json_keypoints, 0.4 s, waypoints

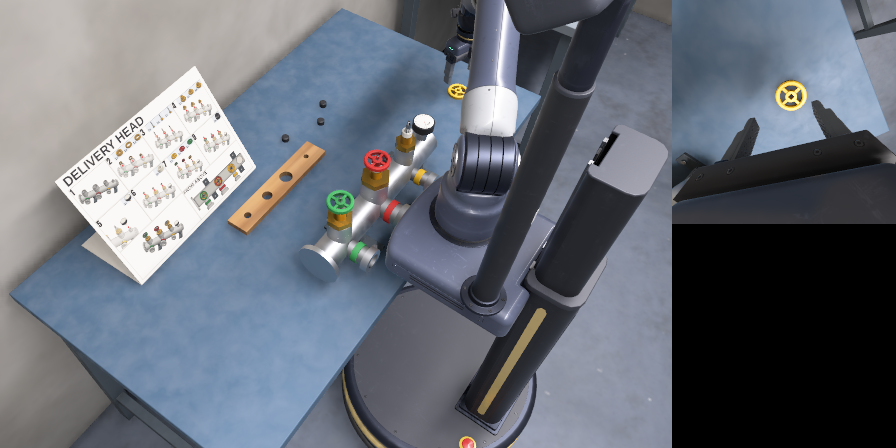R 336 -478 884, 0 1 -100, -31 -95 -1, 78. Base. Camera -166 812 2026, 33 -48 -81, -81 -59 2
{"arm": {"points": [335.7, -479.5, 1004.0, 351.2, -431.5, 884.5, 320.8, -525.1, 883.4]}, "base": [0.0, 0.0, 0.000]}

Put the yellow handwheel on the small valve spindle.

{"arm": {"points": [335.2, -494.4, 973.5, 350.8, -447.1, 853.7, 320.4, -540.8, 853.3]}, "base": [0.1, -0.1, 0.000]}
